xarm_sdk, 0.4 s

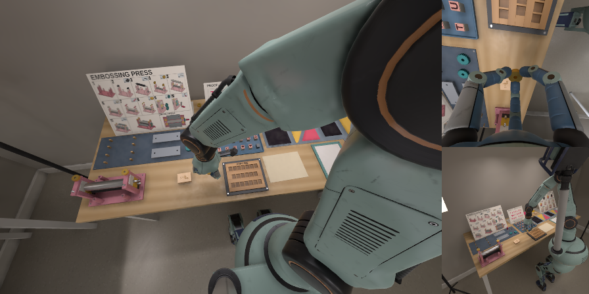R 243 216 133, 0 -2 -100, -91 41 -1, 18, tips 0 -16 146, 14 8 146, -16 9 146. Base. Camera 37 201 694, 47 -7 -88, -14 -99 0
arm.set_servo_cartesian([242.7, 216.4, 132.5, -179.6, -0.8, -114.1])
arm.set_gripper_position(107)
arm.move_thumb(0.0, -15.9, 146.0)
arm.move_index(14.4, 8.4, 146.0)
arm.move_middle(-16.1, 8.9, 146.3)
base.move(0.0, 0.0, 0.0)

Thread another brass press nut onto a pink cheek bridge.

arm.set_servo_cartesian([240.4, 319.1, 145.3, -180.3, -0.4, -88.8])
arm.set_gripper_position(20)
arm.move_thumb(0.0, -4.7, 140.4)
arm.move_index(-0.2, 0.1, 137.5)
arm.move_middle(0.9, -0.1, 136.4)
